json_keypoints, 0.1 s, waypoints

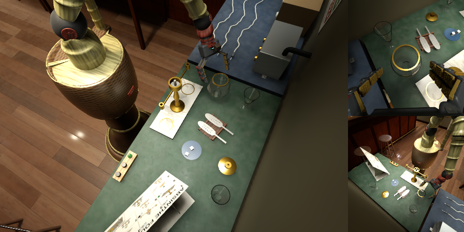R 587 234 992, 44 -32 -84, -58 -82 1, 132. Base. Camera 701 -433 1862, -23 39 -89, 91 40 -6
{"arm": {"points": [534.1, 273.0, 1092.2, 631.4, 296.0, 991.4, 543.5, 172.3, 992.6]}, "base": [0.0, 0.0, 0.000]}

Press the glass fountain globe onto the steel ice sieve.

{"arm": {"points": [544.5, 264.4, 1068.4, 641.6, 288.0, 967.5, 554.5, 163.8, 968.8]}}
